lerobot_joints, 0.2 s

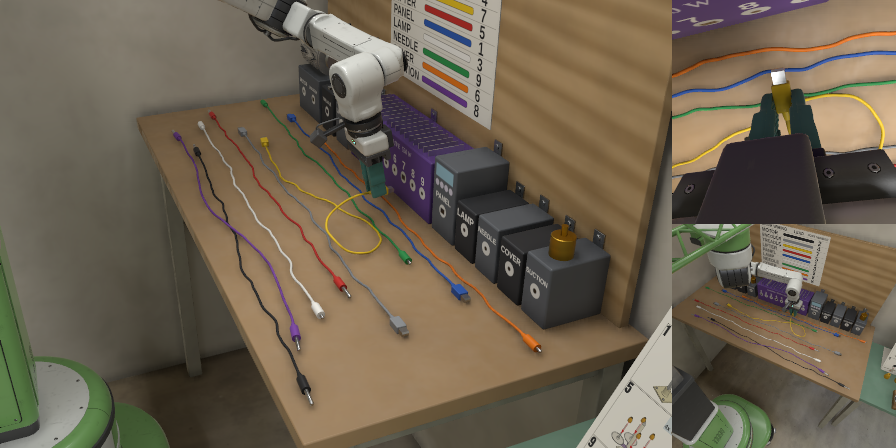R joints -43 65 109 116 -49 -83 -79, 671 -125 909, 19 0 -98, -1 -100 0, 16. Torso joints 552. Base. Camera 121 -1336 1553, 32 82 -48, 93 -37 -2
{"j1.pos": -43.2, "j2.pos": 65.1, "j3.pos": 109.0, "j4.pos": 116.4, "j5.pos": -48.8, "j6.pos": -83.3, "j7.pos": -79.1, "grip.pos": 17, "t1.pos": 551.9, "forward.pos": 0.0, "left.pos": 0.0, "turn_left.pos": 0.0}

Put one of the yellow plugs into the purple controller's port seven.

{"j1.pos": -42.9, "j2.pos": 65.0, "j3.pos": 108.6, "j4.pos": 114.4, "j5.pos": -48.8, "j6.pos": -82.9, "j7.pos": -78.4, "grip.pos": 0, "t1.pos": 552.0, "forward.pos": 0.0, "left.pos": 0.0, "turn_left.pos": 0.0}
